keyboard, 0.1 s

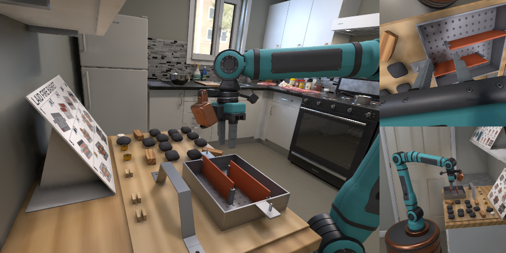R 129 233 559, 8 98 -17, 43 -19 -88, 41. Camera 355, 2 32 95, 100 -7 0

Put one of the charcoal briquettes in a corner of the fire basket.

> a16 f4 w18 i2 q1 j1 z16
